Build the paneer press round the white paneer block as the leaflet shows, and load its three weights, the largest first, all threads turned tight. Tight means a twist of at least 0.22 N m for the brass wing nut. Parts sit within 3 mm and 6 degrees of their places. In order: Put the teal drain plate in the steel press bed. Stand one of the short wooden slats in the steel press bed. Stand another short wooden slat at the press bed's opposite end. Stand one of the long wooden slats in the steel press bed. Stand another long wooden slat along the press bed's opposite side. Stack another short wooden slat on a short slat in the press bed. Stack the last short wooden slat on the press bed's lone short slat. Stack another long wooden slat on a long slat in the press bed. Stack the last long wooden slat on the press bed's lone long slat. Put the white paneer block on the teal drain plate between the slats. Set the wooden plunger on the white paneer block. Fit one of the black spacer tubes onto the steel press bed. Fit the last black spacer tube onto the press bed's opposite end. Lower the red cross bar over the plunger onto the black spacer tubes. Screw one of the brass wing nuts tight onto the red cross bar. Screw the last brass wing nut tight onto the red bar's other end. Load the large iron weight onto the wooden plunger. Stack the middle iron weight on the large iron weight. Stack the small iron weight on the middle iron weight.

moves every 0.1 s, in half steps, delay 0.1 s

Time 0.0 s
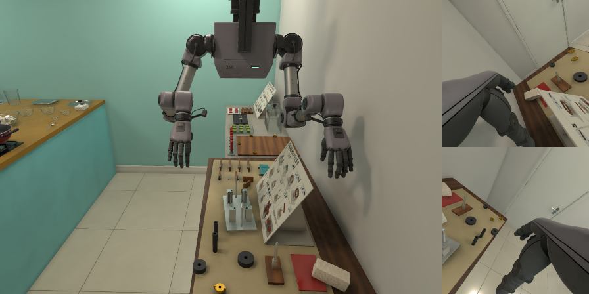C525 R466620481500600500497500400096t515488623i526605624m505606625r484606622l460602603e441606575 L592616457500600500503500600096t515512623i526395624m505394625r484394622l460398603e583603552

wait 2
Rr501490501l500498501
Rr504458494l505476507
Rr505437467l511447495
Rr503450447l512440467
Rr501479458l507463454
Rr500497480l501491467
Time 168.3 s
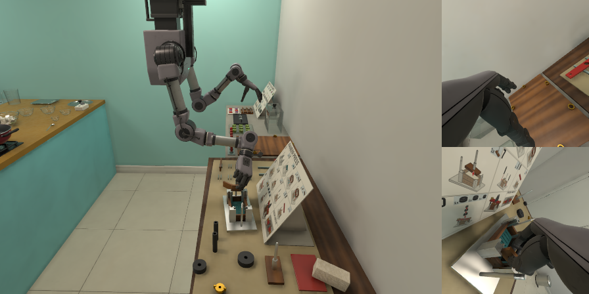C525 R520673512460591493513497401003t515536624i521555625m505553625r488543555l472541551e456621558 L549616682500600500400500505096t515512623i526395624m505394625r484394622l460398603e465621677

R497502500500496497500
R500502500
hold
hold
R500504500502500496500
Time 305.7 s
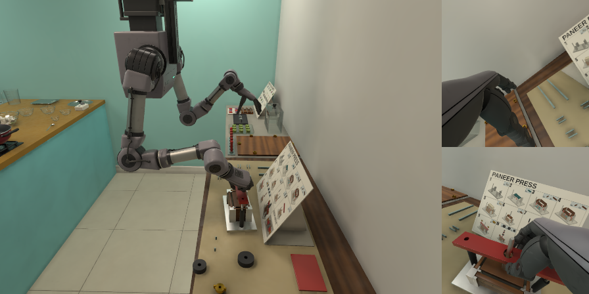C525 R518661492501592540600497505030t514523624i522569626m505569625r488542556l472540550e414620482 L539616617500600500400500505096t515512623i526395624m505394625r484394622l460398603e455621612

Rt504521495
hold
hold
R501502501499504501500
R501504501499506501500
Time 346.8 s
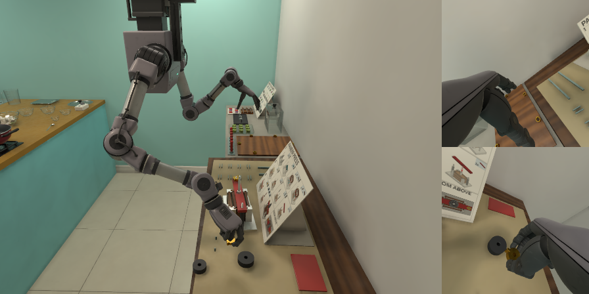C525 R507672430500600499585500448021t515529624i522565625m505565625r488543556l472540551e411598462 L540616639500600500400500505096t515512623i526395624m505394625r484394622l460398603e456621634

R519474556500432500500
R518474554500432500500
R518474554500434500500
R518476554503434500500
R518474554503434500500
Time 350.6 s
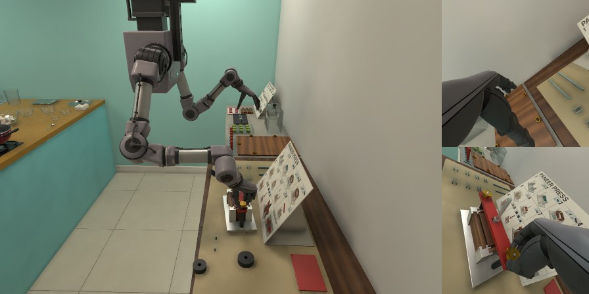C525 R519665470501600500584500554021t515529624i522565625m505565625r488543556l472540551e419603465 L540616639500600500400500505096t515512623i526395624m505394625r484394622l460398603e456621634

R501502501499590499500
R500502500499558499500
R500502500
hold
hold
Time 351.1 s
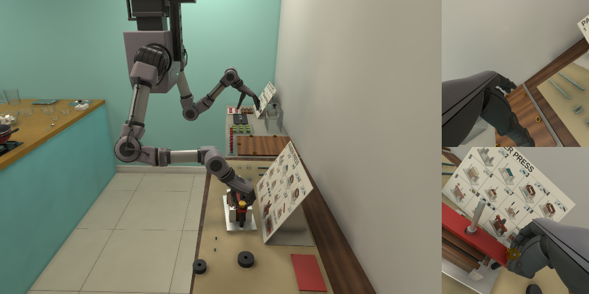C525 R520665470501600499600499505021t515529624i522565625m505565625r488543556l472540551e414610476 L540616639500600500400500505096t515512623i526395624m505394625r484394622l460398603e456621634

R501500499501500501500t502515496i500493499m500491497
R501498499503500503500t501505499i500498500m500497499
R504498499t500499500i500501500m500501500
R507500499
R508500500i500501500m500501500
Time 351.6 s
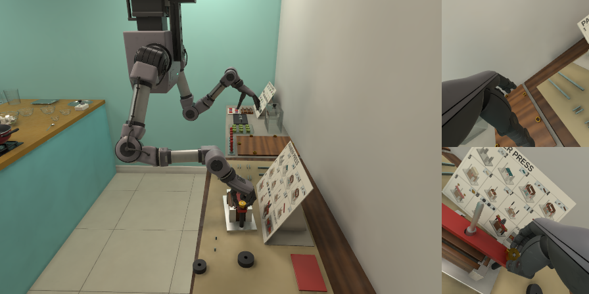C525 R520665470500600500600500505025t515526625i522566625m505566625r488543556l472540551e416610476 L540616639500600500400500505096t515512623i526395624m505394625r484394622l460398603e456621634

R511500503t500501500i500501500m500501500
R515500516t500500499i500503500m500503500
R523500531500498500500t500497499i501507500m500507500r500499503l500499502
R536500532500496500500t502496499i501510500m500509500r500497506l501498505
R546498523500494500500i501507500r500497507l501498506
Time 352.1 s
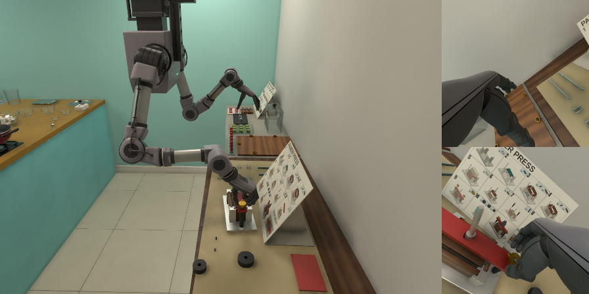C525 R522665473500600500600500506037t513517625i523570625m505569625r488543556l472540551e418612480 L540616639500600500400500505096t515512623i526395624m505394625r484394622l460398603e456621634

R548498496i500503500r500498506l500498505
R541498473500496500500r500500504l500499504
R520498457499496499500r500500503
R498500448499494499500t496503500
R470502459t495500500
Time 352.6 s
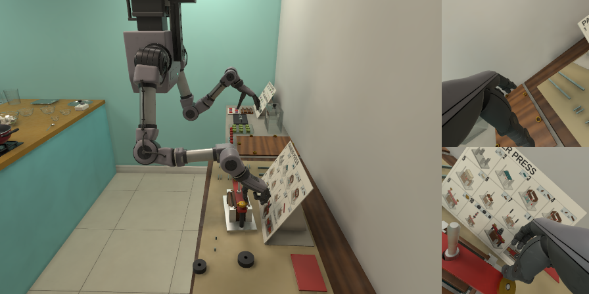C525 R533665471500600500600500510042t519519624i523576625m505576625r489540566l473537559e428613479 L540616639500600500400500505096t515512623i526395624m505394625r484394622l460398603e456621634

R454504474500494500500t495496500
R448504502t496494501
R452504525501496501500t498492501
R473504544501496501500t501492501
R497504552500496500500
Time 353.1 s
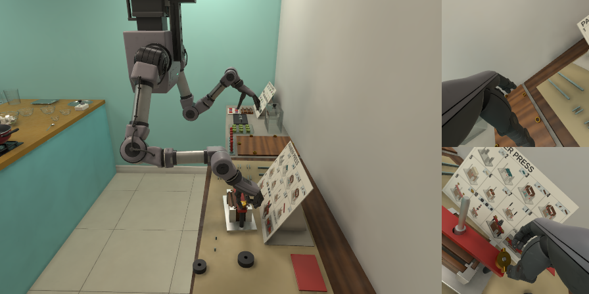C525 R523665468500600500599500514043t511519624i523576625m505576625r489540566l473537559e419609473 L540616639500600500400500505096t515512623i526395624m505394625r484394622l460398603e456621634

R523502545500496500500t504498500
R539500530500496500500t505501500
R548500502500496500500t505504500
R545498480500494500500t503507500
R525498460t499509500
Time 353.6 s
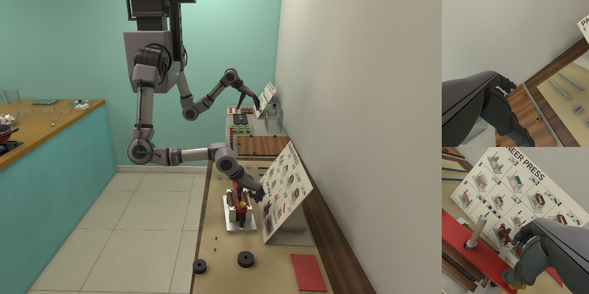C525 R530666476500600500598500518051t519511624i523576625m505576625r489540566l473537559e428614482 L540616639500600500400500505096t515512623i526395624m505394625r484394622l460398603e456621634

R503498448499496499500t496508500
R478500453500494500500t495503500
R457502472500494500500t494497500
R448504497500494500500t495494501
R450506520t497490501
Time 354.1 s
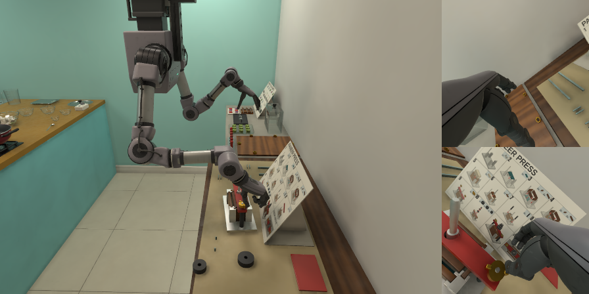C525 R529665467500600500598500521035t516526623i523576625m505576625r489540566l473537559e425610473 L540616639500600500400500505096t515512623i526395624m505394625r484394622l460398603e456621634

R467506541501496501500t500489501
R490504553501496501500t504492501
R518500546500496500500
R537500534500496500500t505500500
R546500509500496500500t505503500
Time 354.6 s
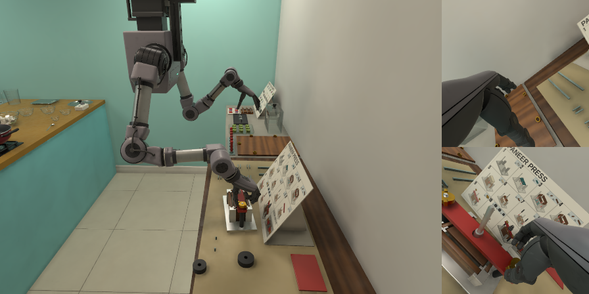C525 R524666476500600499597500526051t513510625i523576625m505576625r489540566l473537559e423613479 L540616639500600500400500505096t515512623i526395624m505394625r484394622l460398603e456621634

R547498486500494500500t503507500
R531498463t500509500
R509498448499496499500t496509499
R483500450500494500500
R460502463500494500500t493498500
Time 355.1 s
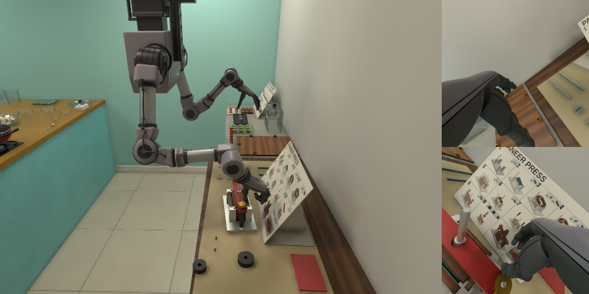C525 R532665472500600500596500528040t521521624i523576625m505576625r489540566l473537559e430612477 L540616639500600500400500505096t515512623i526395624m505394625r484394622l460398603e456621634

R449504493500494500500t494494501
R446506515t496491501
R463506537501496501500t500490501
R485504552501496501500t504493501
R514500550500496500500t505497501
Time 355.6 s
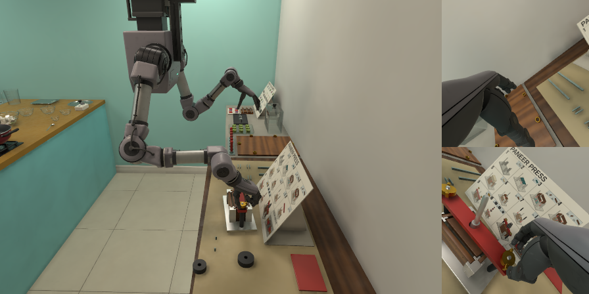C525 R522666472500600500594500533046t510515624i523576625m505576625r489540566l473537559e420609473 L540616639500600500400500505096t515512623i526395624m505394625r484394622l460398603e456621634

R534500537500496500500t505500501
R545500513500496500500t504504500
R547498489500496500500t503507500
R534498466500494500500t500509499
R516498450t496508499
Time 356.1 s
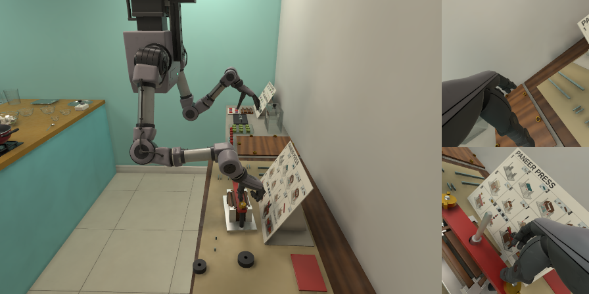C525 R530666477499600500593500536048t522513625i523576625m505576625r489540566l473537559e430613478 L540616639500600500400500505096t515512623i526395624m505394625r484394622l460398603e456621634

R488498449499494499500
R463502463500494500500t494498500
R450504487500494500500t494495501
R446506509t497491501
R461506534501496501500t500490501
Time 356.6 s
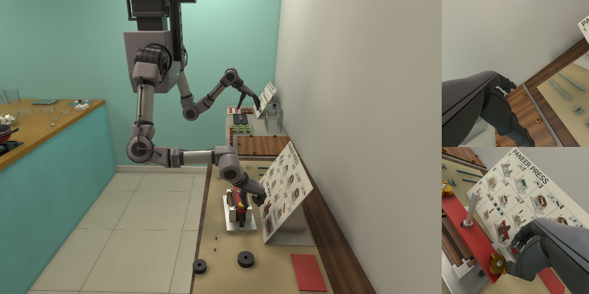C525 R526665468500600499591500541037t511524623i523576625m505576625r489540566l473537559e423606469 L540616639500600500400500505096t515512623i526395624m505394625r484394622l460398603e456621634

R479504547501496501500t504492501
R495500535t504496501
R497500511t505500501
R491500484t505503500
R487500468t504504500
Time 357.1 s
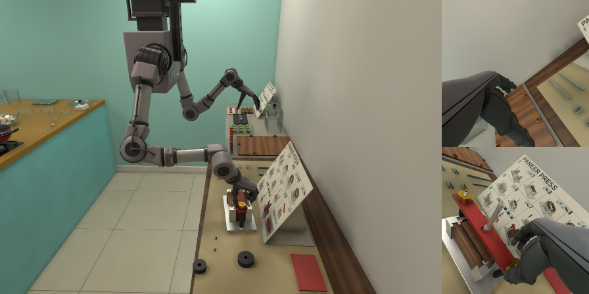C525 R521666475500600500590500543049t514512625i523576625m505576625r489540566l473537559e420607471 L540616639500600500400500505096t515512623i526395624m505394625r484394622l460398603e456621634

R488500473t501504500
Rt499503500
hold
hold
Rt500502500i500499501m500498500
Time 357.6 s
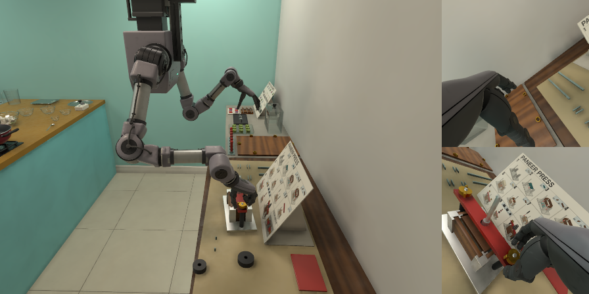C525 R520666470500600500591500542044t515517625i523576625m505576625r489540566l473537559e419605467 L540616639500600500400500505096t515512623i526395624m505394625r484394622l460398603e456621634

Rt500505500i500496500m500495500
Rt500508500i499492500m500492500
Rt500510500i499490500m500490500
Rt500505500i500495500m500495500
Rt500505500i500495500m500495500
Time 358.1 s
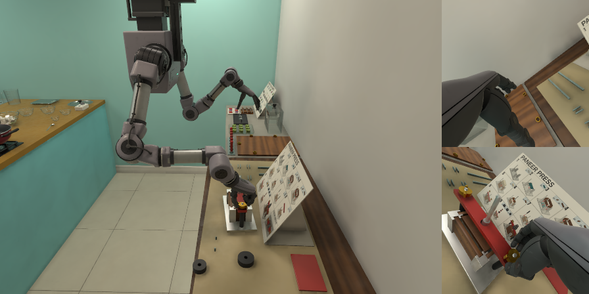C525 R520666470500600500591500542028t515525625i522569625m505568625r489540566l473537559e419605467 L540616639500600500400500505096t515512623i526395624m505394625r484394622l460398603e456621634

Rt500506498i500497499m500497499
Rt501516495i499493498m500493497r500500497l500501498
R500500500500504500500t502521493i499491497m500491496l500500497
R500500500500528500500t502518495i499492498r500500497
R501500499500556500500t502518495m500491497r500500497l500500498
R503500500500568500500l500500498
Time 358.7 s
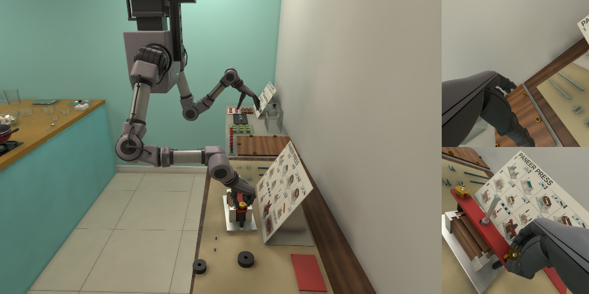C525 R519666470500600500594500535022t515528624i522565625m505565625r489540563l473537556e418606469 L540616639500600500400500505096t515512623i526395624m505394625r484394622l460398603e456621634

R503500500499572499500t502520494i499491497m500490496r500500497l500500498
R501500499499572499500t502521493i499490497m500489496r500501497l500500498
R501500499500574500500t503522493l500501498
R503500497499574501500r500501497l500501498
R503500497499572501500t503519494i499492497m500490496r500501498l500501498
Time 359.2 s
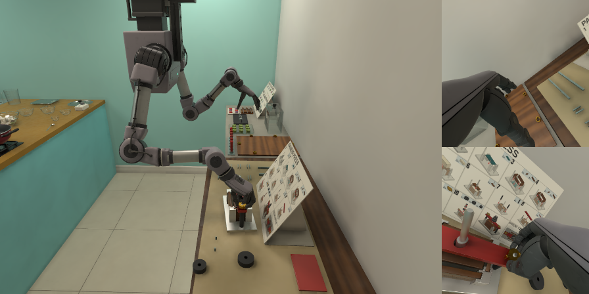C525 R520666470500600501594500466021t514528624i522564625m505565625r488541558l473538553e417617490 L540616639500600500400500505096t515512623i526395624m505394625r484394622l460398603e456621634

R500500497497572500500t504520494i499491498
R500500497497572500500i499492498r500501499l500501499
R500500497499574501500r500501499l500501499
R499500496499568501500t505519494l500501499
R499500496499544501500t506519495i499493498
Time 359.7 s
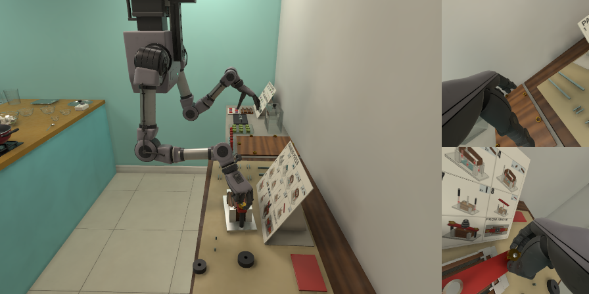C525 R520666470500600500554500416022t512528624i522564625m505565625r488543556l472540551e427622507 L540616639500600500400500505096t515512623i526395624m505394625r484394622l460398603e456621634

Rt507518495m500490496
Rt509518495
Ri499494498m500491496
R497500497500506500500t509518495
R497500497500524500500m500491497
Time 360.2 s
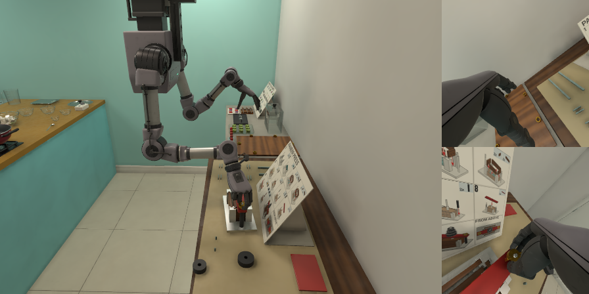C525 R521666470500600500543500410022t512527624i522563625m505565625r488543556l472540551e429622509 L540616639500600500400500505096t515512623i526395624m505394625r484394622l460398603e456621634

R496500496500546500500
R496500496500556503500t509519495
R495500494500556503500
R494500497499538501500
hold
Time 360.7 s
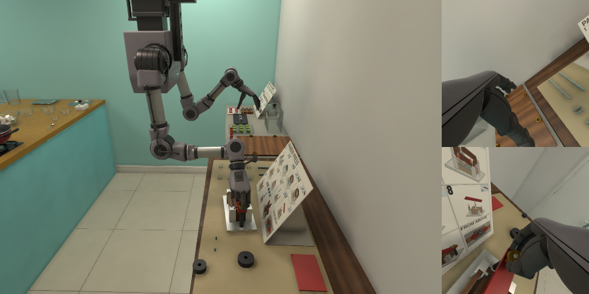C525 R521666470500600500506500400022t514527624i522563625m505566626r488543556l472540550e439622512 L540616639500600500400500505096t515512623i526395624m505394625r484394622l460398603e456621634

hold
hold
Rt504509498i500498499m500495498
R493500498501504501500t500499500i500499500m500499500
R493498498i500501500m500501500
R493496498
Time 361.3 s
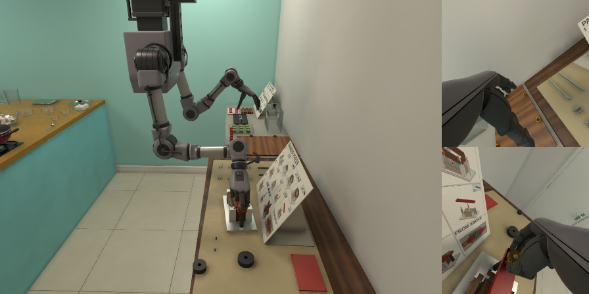C525 R521666470501600500502500400026t512525625i522563625m505567626r488543556l472540550e440622513 L540616639500600500400500505096t515512623i526395624m505394625r484394622l460398603e456621634

R493484498t501500500i500501500m500501500
R492470497t501500500i500501500m500500499
R483468488t500496500i500505500m500502499
R470478476t501493499i501509500m500506499r500498505l500499504
R449504457t501491500i501512501m500509500r500497506
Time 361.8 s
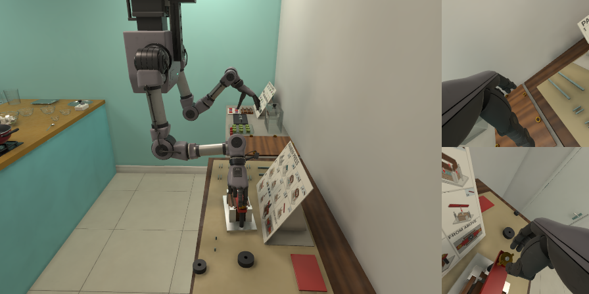C525 R517660467500600500502500400035t514521624i522569625m505572626r488542557l472540551e437622509 L540616639500600500400500505096t515512623i526395624m505394625r484394622l460398603e456621634

R437530444500502500500t501491500i501512501m500510500r500498508l500499504
R434546435t501490500i501512500m500510500l500499505
R446548430500502500500t501489500i501511500m500510500r500500504
R476550421500502500500t500489500i501511500m500511500l500499503
R510550417500504500500i501508500
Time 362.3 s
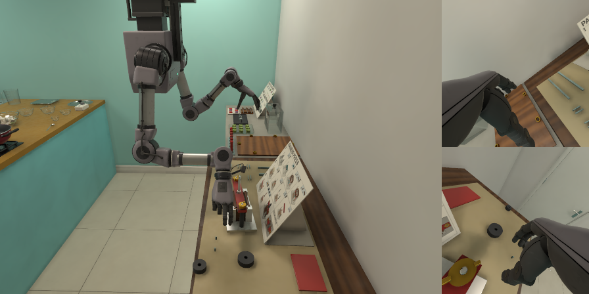C525 R503671450500600500500500400068t515505625i524588626m505588626r489540566l473538558e423618492 L540616639500600500400500505096t515512623i526395624m505394625r484394622l460398603e456621634

R541544418t500496500l500500501
R559538426500502500500
R565534434
R563528444499502499500
R551522458
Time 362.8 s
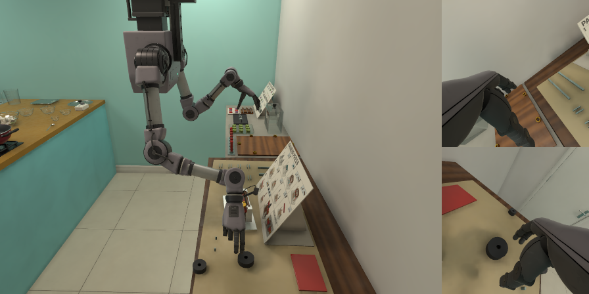C525 R515680433500600501498501400076t515501624i525592625m505593626r489540566l473538559e438616486 L540616639500600500400500505096t515512623i526395624m505394625r484394622l460398603e456621634

R538514470
R519506488
hold
hold
hold
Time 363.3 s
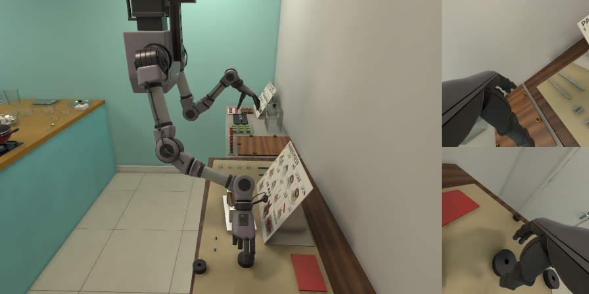C525 R522683427500600500497500400076t515501624i525592625m505593626r489540566l473538559e449614485 L540616639500600500400500505096t515512623i526395624m505394625r484394622l460398603e456621634

R499514501
R496528501
R494538503
R497540503
R499534501
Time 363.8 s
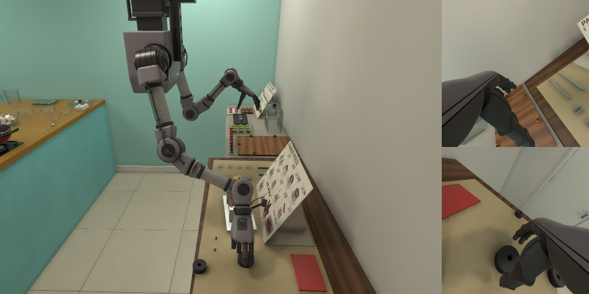C525 R521690428500600500497500400076t515501624i525592625m505593626r489540566l473538559e452614487 L540616639500600500400500505096t515512623i526395624m505394625r484394622l460398603e456621634

R501526499
R499516499
hold
hold
hold
Rt500501500i500499500m500499500
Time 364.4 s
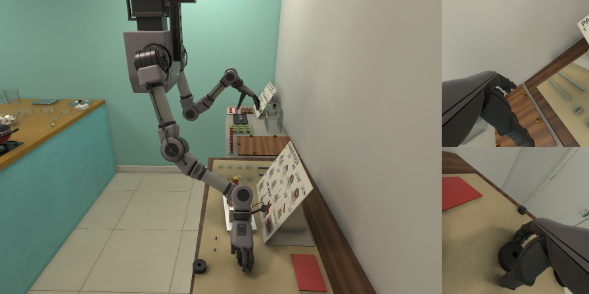C525 R521693427500600500497500400076t515501624i525592625m505592626r489540566l473538559e454614488 L540616639500600500400500505096t515512623i526395624m505394625r484394622l460398603e456621634

Rt500505500i500495500m500495500
Rt500508500i499492500m500492500
Rt500510500i499490500m500490500
Rt500511500i499490500m500489500
Rt500507500i500497500m500496499
Rt501518498i499492499m500492498r500500497l500500498
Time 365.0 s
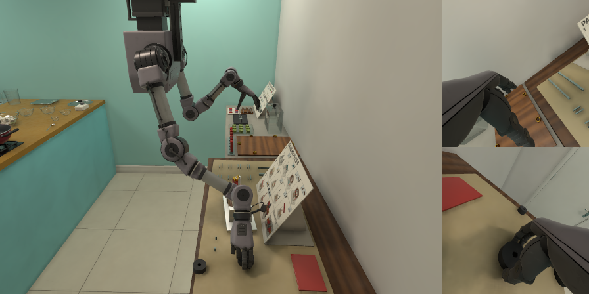C525 R521693427500600500497500400054t515512625i524581626m505581626r489540566l473538559e454614488 L540616639500600500400500505096t515512623i526395624m505394625r484394622l460398603e456621634

Rt502529494i499486498m500487496
R500496500t502531493i499484498m500485496r500500497l500500497
R500482500i499483497m500483496r500500497
R501466499t502527494i499485498m500484497l500500498
R503460497t502523495i499487498m500487497r500500497l500500498
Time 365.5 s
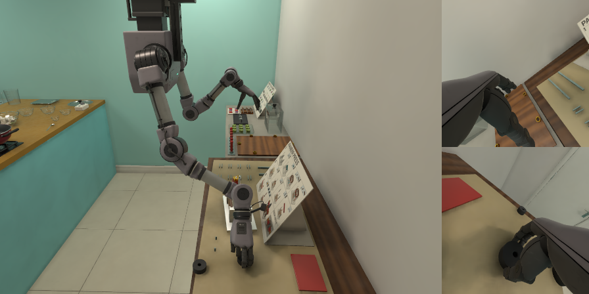C525 R521692428500600500497500400050t514515625i523580625m505580625r489540561l473538556e453614488 L540616639500600500400500505096t515512623i526395624m505394625r484394622l460398603e456621634

R501460499t502519497i499490499m500489498r500501497l500500498
R500472500t502516497i499491499m500491498l500501498
Rt502514498i499492499m500492498r500501498l500501498
Rt501513499i499493500m500493499r500501498l500501498
R501498499l500501498
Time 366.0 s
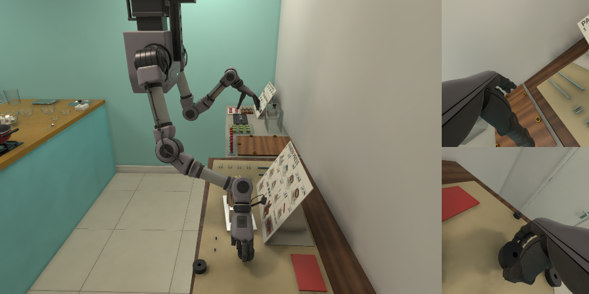C525 R521685428500600500497500400051t515513624i523580625m505580625r488541557l473539553e449614486 L540616639500600500400500505096t515512623i526395624m505394625r484394622l460398603e456621634

Rt501515498i499493499r500501499
Rt501516498i499492499m500492498r500501499l500501499
R501498499
R502498496
hold
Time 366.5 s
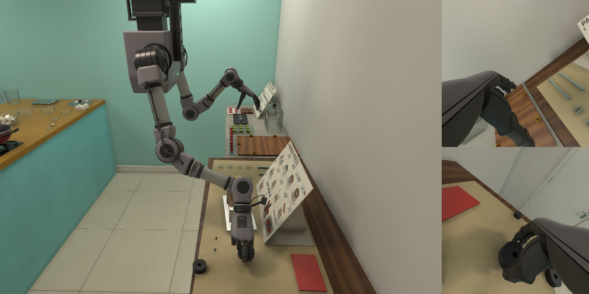C525 R521685427500600500497500400051t515513625i523580626m505580625r488543556l472540551e450614486 L540616639500600500400500505096t515512623i526395624m505394625r484394622l460398603e456621634

hold
hold
R501480501
R501460504
R500436511500494503500
